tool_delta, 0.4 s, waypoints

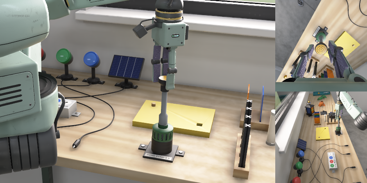R 77 364 923, 0 100 0, -34 0 94, 45. Base. Camera 576, 1 40 92, 100 -2 0

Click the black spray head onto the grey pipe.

R500500490500500500530 B500500500
